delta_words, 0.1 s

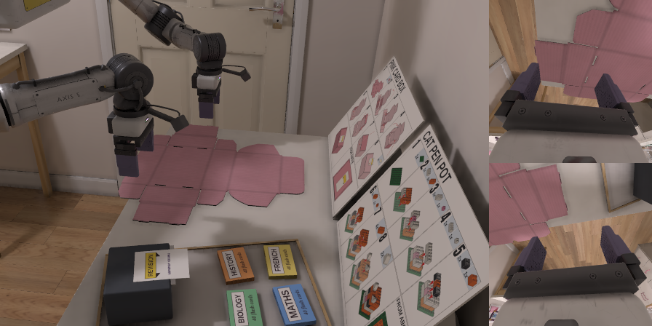R -206 497 860, 0 100 0, -12 0 -99, 94. L -84 567 1281, 0 100 0, -12 0 -99, 94. Base. Camera 1473, 1 51 86, 100 -3 0

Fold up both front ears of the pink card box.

R down 19 tipaway 0 L down 19 tipaway 0
